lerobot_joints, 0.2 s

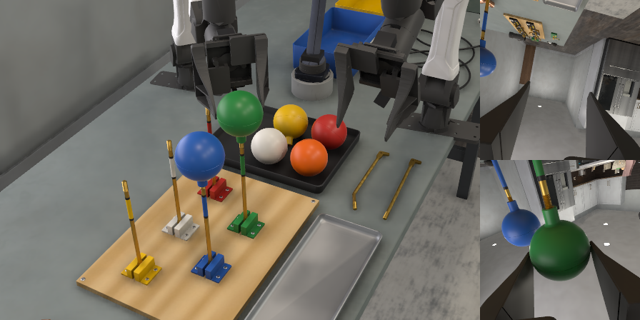R joints 38 10 109 -30 96 0, 508 26 260, 85 53 2, -53 85 0, 75. L joints 9 -6 102 18 91 1, 501 230 265, 90 -13 -40, 14 99 -1, 75. Camera 1339 392 842, -73 -32 -60, -37 93 -4
{"right_j1.pos": 38.0, "right_j2.pos": 10.1, "right_j3.pos": 108.6, "right_j4.pos": -29.6, "right_j5.pos": 96.3, "right_j6.pos": 0.1, "right_grip.pos": 100, "left_j1.pos": 9.1, "left_j2.pos": -6.2, "left_j3.pos": 101.6, "left_j4.pos": 18.5, "left_j5.pos": 90.5, "left_j6.pos": 1.1, "left_grip.pos": 100}

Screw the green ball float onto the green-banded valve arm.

{"right_j1.pos": 38.0, "right_j2.pos": 10.4, "right_j3.pos": 108.2, "right_j4.pos": -29.6, "right_j5.pos": 96.5, "right_j6.pos": 0.1, "right_grip.pos": 100, "left_j1.pos": 9.1, "left_j2.pos": -6.2, "left_j3.pos": 101.6, "left_j4.pos": 18.5, "left_j5.pos": 90.5, "left_j6.pos": 1.1, "left_grip.pos": 100}
